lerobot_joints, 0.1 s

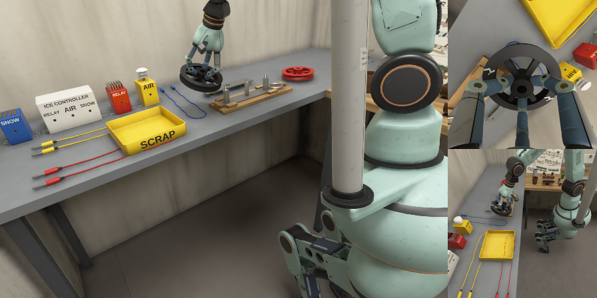R joints -35 5 107 -13 35 18, 428 282 948, 34 20 -92, 85 37 39, 33, tips 0 -24 145, 20 12 145, -22 13 146. Torso joints 135. Base. Camera -373 559 1180, 78 -32 -53, -42 -90 -8
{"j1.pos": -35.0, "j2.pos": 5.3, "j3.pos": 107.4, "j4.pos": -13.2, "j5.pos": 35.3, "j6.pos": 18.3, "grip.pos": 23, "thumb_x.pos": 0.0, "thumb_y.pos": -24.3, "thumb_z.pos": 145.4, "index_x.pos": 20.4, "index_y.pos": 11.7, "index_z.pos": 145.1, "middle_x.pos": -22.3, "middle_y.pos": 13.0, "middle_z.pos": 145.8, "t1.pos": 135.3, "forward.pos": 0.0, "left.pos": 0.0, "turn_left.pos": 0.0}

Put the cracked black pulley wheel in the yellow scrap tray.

{"j1.pos": -40.2, "j2.pos": 9.2, "j3.pos": 102.2, "j4.pos": -13.6, "j5.pos": 37.7, "j6.pos": 18.3, "grip.pos": 13, "thumb_x.pos": 0.0, "thumb_y.pos": -0.6, "thumb_z.pos": 133.6, "index_x.pos": -7.4, "index_y.pos": -2.4, "index_z.pos": 128.1, "middle_x.pos": 6.8, "middle_y.pos": -6.9, "middle_z.pos": 125.8, "t1.pos": 135.4, "forward.pos": -0.1, "left.pos": 0.0, "turn_left.pos": 0.0}
